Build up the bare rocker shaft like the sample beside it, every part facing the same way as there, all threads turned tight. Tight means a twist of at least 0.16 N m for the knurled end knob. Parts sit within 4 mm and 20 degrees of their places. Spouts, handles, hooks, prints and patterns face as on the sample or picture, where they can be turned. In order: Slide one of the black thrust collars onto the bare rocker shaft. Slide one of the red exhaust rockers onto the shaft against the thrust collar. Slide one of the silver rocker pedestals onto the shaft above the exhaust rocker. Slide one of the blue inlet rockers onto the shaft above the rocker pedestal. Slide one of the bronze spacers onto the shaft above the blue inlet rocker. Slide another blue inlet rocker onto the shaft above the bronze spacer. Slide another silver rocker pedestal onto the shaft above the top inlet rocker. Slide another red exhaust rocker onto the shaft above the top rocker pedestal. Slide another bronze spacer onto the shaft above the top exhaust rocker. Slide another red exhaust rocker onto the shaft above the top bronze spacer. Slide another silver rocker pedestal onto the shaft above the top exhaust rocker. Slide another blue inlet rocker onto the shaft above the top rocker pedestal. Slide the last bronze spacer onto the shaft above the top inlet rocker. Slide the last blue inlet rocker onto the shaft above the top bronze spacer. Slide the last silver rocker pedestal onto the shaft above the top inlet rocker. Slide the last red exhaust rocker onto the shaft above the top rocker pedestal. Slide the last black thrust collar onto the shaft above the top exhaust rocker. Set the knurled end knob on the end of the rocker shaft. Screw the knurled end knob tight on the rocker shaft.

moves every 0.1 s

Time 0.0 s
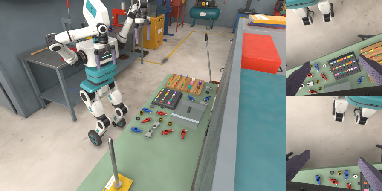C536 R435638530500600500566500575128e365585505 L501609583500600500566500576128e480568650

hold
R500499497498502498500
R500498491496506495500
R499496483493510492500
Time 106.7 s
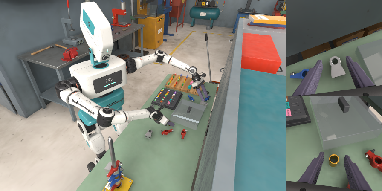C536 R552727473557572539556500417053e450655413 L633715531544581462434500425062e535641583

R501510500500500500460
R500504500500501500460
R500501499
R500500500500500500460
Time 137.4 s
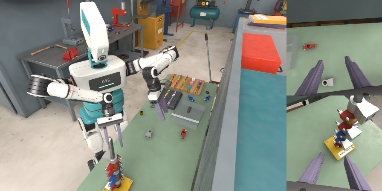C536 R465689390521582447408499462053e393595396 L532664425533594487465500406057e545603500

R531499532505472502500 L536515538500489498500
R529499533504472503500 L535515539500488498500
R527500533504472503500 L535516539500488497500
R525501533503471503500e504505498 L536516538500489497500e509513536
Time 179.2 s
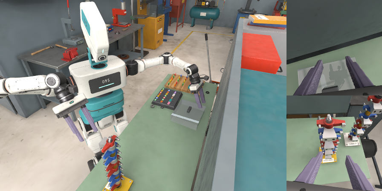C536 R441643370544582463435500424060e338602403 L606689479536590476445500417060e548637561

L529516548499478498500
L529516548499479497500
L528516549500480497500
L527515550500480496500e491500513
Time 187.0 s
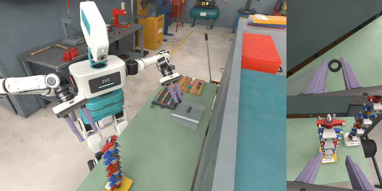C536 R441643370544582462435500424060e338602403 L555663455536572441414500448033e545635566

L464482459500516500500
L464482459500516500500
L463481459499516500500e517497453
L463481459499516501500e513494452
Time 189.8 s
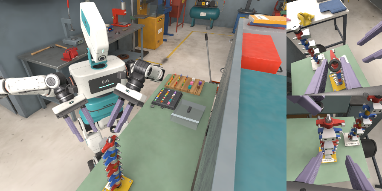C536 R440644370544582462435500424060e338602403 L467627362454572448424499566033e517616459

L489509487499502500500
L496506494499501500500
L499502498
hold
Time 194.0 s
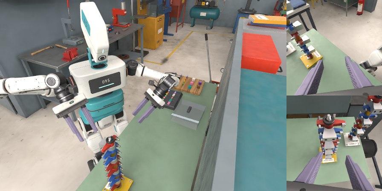C536 R441643370544582463435500424060e338602403 L490667423433566466455501590058e555655511

L515530543
L516530543501501501500
L516529543
L517529544500499501500e493481560
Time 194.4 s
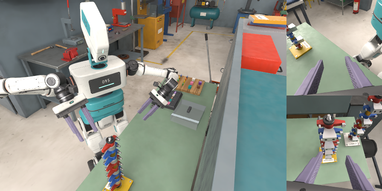C536 R441643370544582463435500424060e338602403 L497680442431565467456500590058e555656536

L517529544500498500500
L517528544500496500500
L517527544501495500500
L518527544501494500500
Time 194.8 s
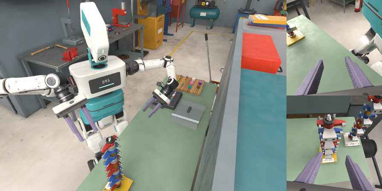C536 R441643371544582463435500424060e338602403 L505692461433564462451500587058e549640561

L519527544501493499500
L518526545501493499500
L517524546501492499500
L517523547501491498500
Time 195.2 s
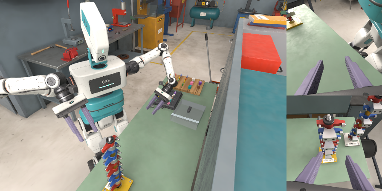C536 R441643370544582463435500424060e338602403 L513704480438565455441500581058e538620572

L516522548502491497500
L514521549503490497500
L513519550504488496500
L511515551505486495500
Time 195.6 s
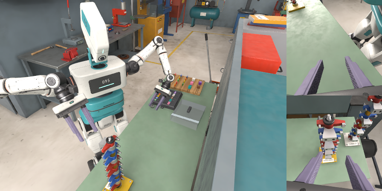C536 R441643370544582463435500424060e338602403 L520713502450569448428500570058e528609578

L508511552506485495500
L504507550508485495500
L502503544509485495500
L500499533507488496500
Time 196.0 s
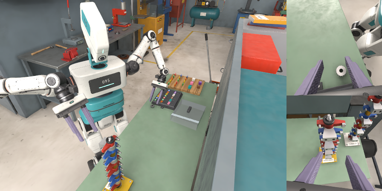C536 R441643371544582463435500424060e338602403 L522716523468578446414500551058e512599583

L499498522505492498500
L499499511503496499500
hold
hold
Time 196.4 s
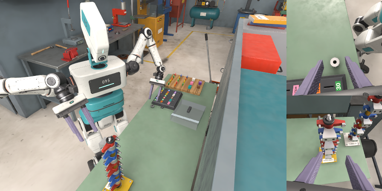C536 R441643370544582462435500424060e338602403 L522715529475581447410501544058e507595583

hold
L498508495
L496517490
L496523489
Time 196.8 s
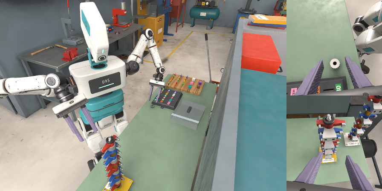C536 R440643370544582462435500424060e338602403 L521719527474581447410500544058e510598584

L496525491
L498522495
L499517498500500500460
L500510500500500500460
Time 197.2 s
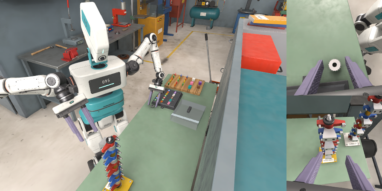C536 R441643370544582463435500424060e338602403 L520728524474581447410500544058e517606585

L500504500501500500460
hold
L500500500500500500460
L500500501500500500469
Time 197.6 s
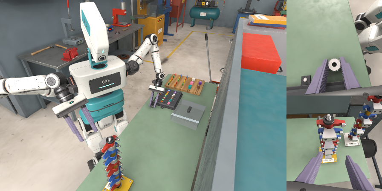C536 R441643370544582463435500424060e338602403 L520729524474581447410500544031e518606584

hold
L500500500
hold
hold
L500489499
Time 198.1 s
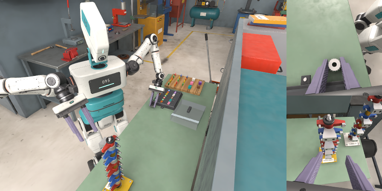C536 R441643371544582462435500424060e338602403 L520729524474581447410500544030e518606584

L500479498499501500500
L498476493498504501500
L496479487497509502500
L494488477496515503500
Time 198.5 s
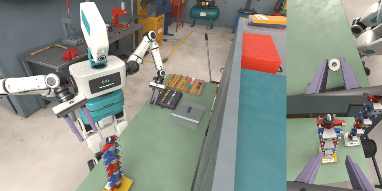C536 R440643370544582462435500424060e338602403 L519719520468579448415500553030e515600583

L492498468495519504500
L489501458494523505500
L487497451494524505500
L485491449495522505500
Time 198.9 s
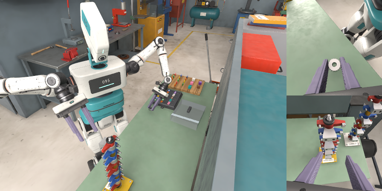C536 R441643370544582462435500424060e338602403 L513719501445572458438499579030e531611576

L485486450495518504500
L484482451496515503500
L485478451497512503500
L485475453498509502500
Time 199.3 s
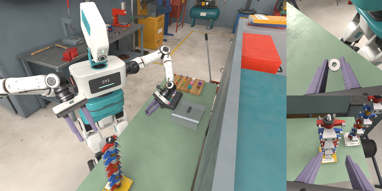C536 R441643370544582462435500424060e338602403 L506710480433567468457500590030e543627568

L485472454499507502500
L484470455499505501500
L484469456499503501500
L484467457
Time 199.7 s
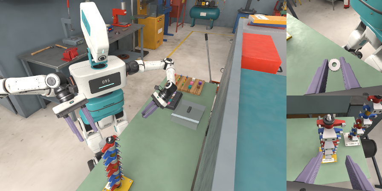C536 R441643370544582462435500424060e338602403 L499697461430566473464500593030e550647556

L485466458500500500500e512529455
L485466459e510522450
L484465459500498499500e508514448
L485465459500496499500e505507446
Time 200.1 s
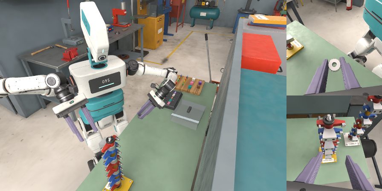C536 R441643370544582462435500424060e338602403 L492682443432568472463500593030e555657535

L485465459500496499500e503501446
L485465458500495499500e501494448
L485465458500493499500
L486465459501491498500
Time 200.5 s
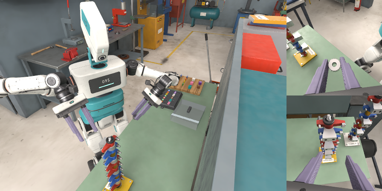C536 R441643370544582462435500424060e338602403 L486667425436570468455500589030e555655511

L486465459501490498500
L487465458501488498500
L487464458501486498500
L487464458501485497500
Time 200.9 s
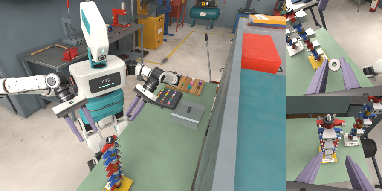C536 R441643370543582462435500424060e338602403 L480651407445573459439499580030e550644491

L488464458501484497500
L489464459502481497500
L489464459502479497500
L489464459503478497500
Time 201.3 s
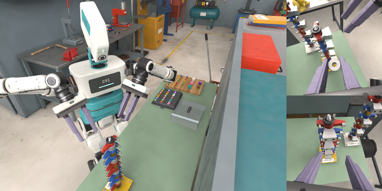C536 R441643370543582462435500424060e338602403 L474636389462577449420500559030e540627475

L489466458503477498500
L488473454503477498500
L487483451502479498500
L486493452501483499500
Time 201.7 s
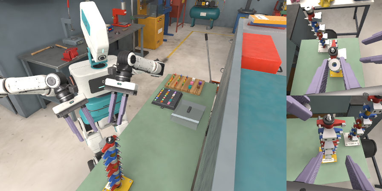C536 R440643370543582462435500424060e338602403 L468626369482581445405500531030e519610462

L487502457499487500500
L492508470499492500500
L496510483499496500500
L500507492
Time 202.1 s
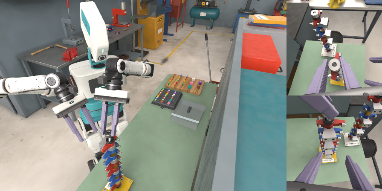C536 R441643370544582462435500424060e338602403 L464629358488581443402501521030e504607456

hold
hold
hold
L500502500
L500505500
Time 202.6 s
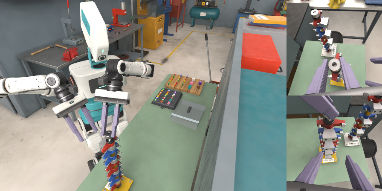C536 R441643370544582462435500424060e338602403 L465629358488581442402500521030e504608456

L500507500
L500506500
L500506500
L500506500
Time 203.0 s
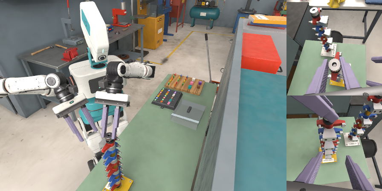C536 R441643370544582462435500424060e338602403 L465632358488581442402500521031e505610456

hold
hold
L499502500500508501500
L498501500500516501500
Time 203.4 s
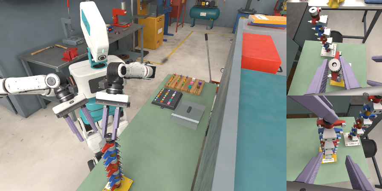C536 R440643371544582462435500424060e338602403 L465632358485581443403500525030e507611456

L498501500501520500500
L498501501501520500500
L498501501500519500500
L498501501500519500500
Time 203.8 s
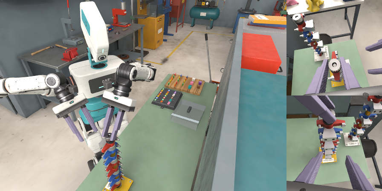C536 R441643370544582462435500424060e338602403 L464633358469581450415500552030e506613455

L498501501500519500500
L498501501500517500526
L499501500500511500500
L499501500
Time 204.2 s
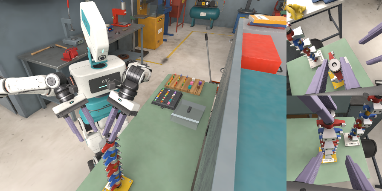C536 R441643370544582462435500424060e338602403 L464633358458581458429500571030e499611453

hold
hold
hold
hold
hold
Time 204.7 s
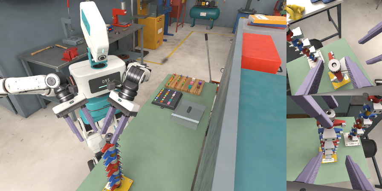C536 R441643370544582462435500424060e338602403 L463633358458581459430500571056e499611453

L505495505
L510489511
L517483517500499500500
L519482520500497500500
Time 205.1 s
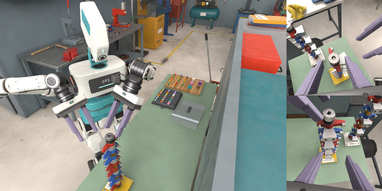C536 R441643370544582463435500424060e338602403 L469627363459581458429500570056e505611455

L519490522499492501500
L517501522499487502500
L515513521499482502500
L511521520498479501500
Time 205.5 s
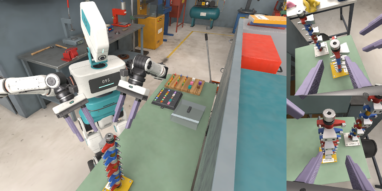C536 R441643370544582463435500424060e337602403 L476629372468579447415500552056e524615464

L507522519498480501500
L506520516498483502500
L505515512499487501500
L503510508499492501500
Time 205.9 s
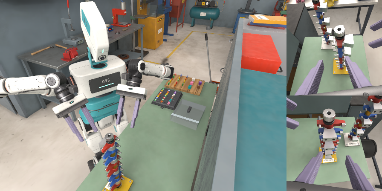C536 R441643370544582463435500424060e337602403 L479637379481577439405500531056e534620471

L501504504500496501500
hold
hold
hold
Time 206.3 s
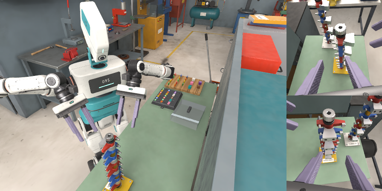C536 R441643370544582463435500424060e338602403 L479638379481577438404499529056e535620472

R500498500 L500498500
R500491500e500491500 L500491500e500493499
R500482500e500482500 L499483500e500484499
R500477500e500477500 L499477500e500478500
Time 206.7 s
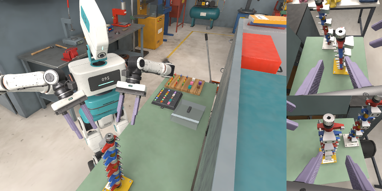C536 R441638370544582462435500424060e338598403 L479632379481577438404499529056e535616472

R500478500e500478500 L500478500e500478500
R500481500e500479500 L500481500e501480500
R500488500e500486500 L500488500e501487500
hold
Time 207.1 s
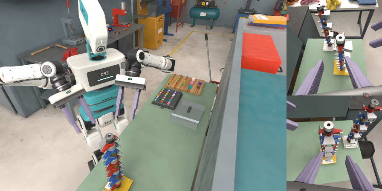C536 R441631371544582462435500424060e338589403 L479625379481577439404499529056e535608472

R500500500
hold
hold
hold
R505498498502497503490 L505501507500499499500
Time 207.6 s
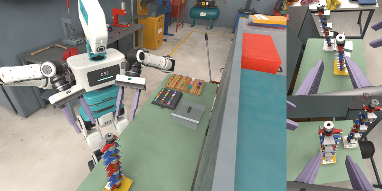C536 R441631371544582462435500424060e338590403 L479625379481577439404499529056e535608472

R512497495505494506500 L511503513500497499500
R519496493508490510500 L518505519500495500500
R524494491509487514500 L520507521500495500500
R527493489509485516500 L516506518500496500500
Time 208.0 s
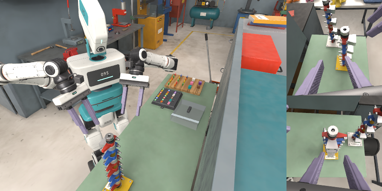C536 R448629367535591477446500416050e352583399 L485627387486576437403501523056e541610478

R528492488509484517500 L511504513500497500500
R526492488507485517500
R524492488506486516500 L501500502
R521495489504488514500
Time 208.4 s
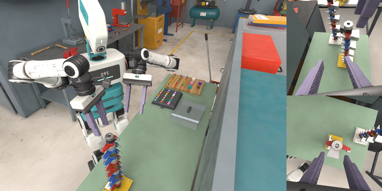C536 R459626363513599496467500406050e384579396 L488628390487576437402501520056e543611481

R518501490503490512500
R512510493501493508500
R506518495500496504500
R501520496499498502500
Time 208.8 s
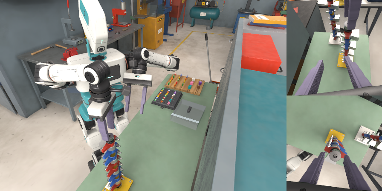C536 R465630360501600500479501402050e403583398 L488628390487576437402501520056e543610481

R500517498
R501510499
R500504500
hold
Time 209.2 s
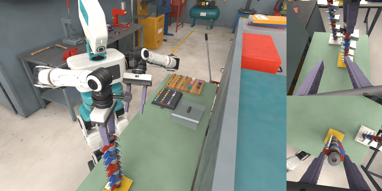C536 R465635360500600500479500402050e402585396 L488628390487576437402501520056e543610481

hold
R500499500500478500497
R500500500500455500500
R500500500501446500500
